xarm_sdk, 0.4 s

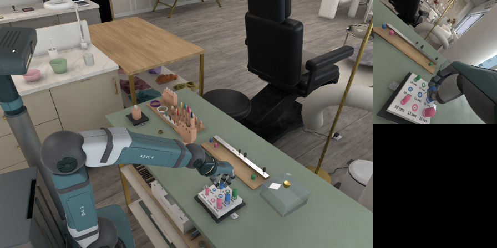R 493 70 99, 4 1 -100, 99 13 4, 7, tips 15 37 124, 24 57 125, 6 59 124. Camera 160 -538 870, 26 76 -59, 94 -33 -1
arm.set_servo_cartesian([493.3, 69.8, 99.3, 177.4, 0.0, 97.2])
arm.set_gripper_position(58)
arm.move_thumb(15.1, 36.5, 123.8)
arm.move_index(24.3, 57.1, 125.1)
arm.move_middle(5.7, 59.0, 124.3)

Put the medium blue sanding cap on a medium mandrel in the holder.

arm.set_servo_cartesian([493.1, 67.9, 96.8, 177.6, -0.1, 97.1])
arm.set_gripper_position(0)
arm.move_thumb(16.1, 50.8, 119.0)
arm.move_index(22.5, 50.4, 122.8)
arm.move_middle(5.6, 52.3, 121.7)
